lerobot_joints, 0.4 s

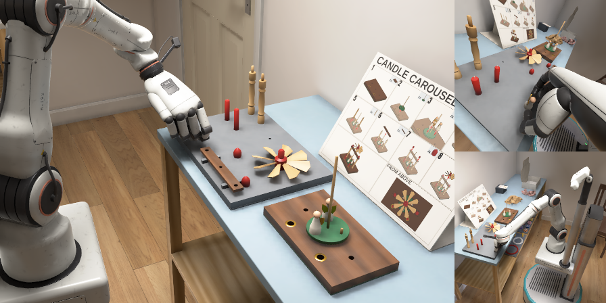R joints -51 14 110 -65 85 120, 488 280 854, 23 8 -97, 34 -94 1, 23, tips 24 35 155, 24 98 157, 9 62 105, -14 57 94, -30 56 84. Torso joints 378. Base. Camera 129 -967 1609, 29 80 -53, 94 -34 0
{"j1.pos": -51.1, "j2.pos": 14.1, "j3.pos": 110.4, "j4.pos": -65.2, "j5.pos": 85.1, "j6.pos": 119.9, "grip.pos": 17, "thumb_x.pos": 23.5, "thumb_y.pos": 34.9, "thumb_z.pos": 154.8, "index_x.pos": 23.6, "index_y.pos": 97.8, "index_z.pos": 156.6, "middle_x.pos": 9.0, "middle_y.pos": 61.7, "middle_z.pos": 105.0, "ring_x.pos": -13.9, "ring_y.pos": 56.9, "ring_z.pos": 94.0, "little_x.pos": -30.3, "little_y.pos": 55.6, "little_z.pos": 84.4, "t1.pos": 378.1, "forward.pos": 0.0, "left.pos": 0.0, "turn_left.pos": 0.0}

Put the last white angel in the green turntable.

{"j1.pos": -51.1, "j2.pos": 14.8, "j3.pos": 111.1, "j4.pos": -64.9, "j5.pos": 83.5, "j6.pos": 121.5, "grip.pos": 17, "thumb_x.pos": 23.8, "thumb_y.pos": 34.8, "thumb_z.pos": 154.9, "index_x.pos": 23.6, "index_y.pos": 97.9, "index_z.pos": 156.6, "middle_x.pos": 9.0, "middle_y.pos": 61.9, "middle_z.pos": 104.8, "ring_x.pos": -13.9, "ring_y.pos": 57.3, "ring_z.pos": 93.9, "little_x.pos": -29.7, "little_y.pos": 55.0, "little_z.pos": 83.8, "t1.pos": 378.1, "forward.pos": -0.1, "left.pos": -0.1, "turn_left.pos": 0.0}
